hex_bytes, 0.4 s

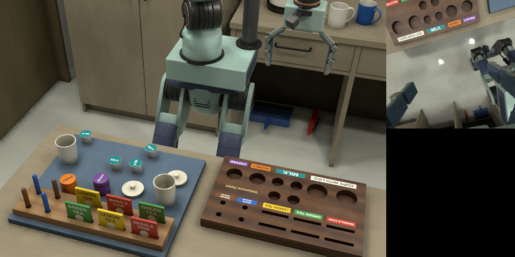R 273 674 1126, 0 100 0, -95 0 30, 138. Base. Camera 965, 0 61 79, 100 0 0

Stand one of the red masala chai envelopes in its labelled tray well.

800800800800800800000B3296B81F
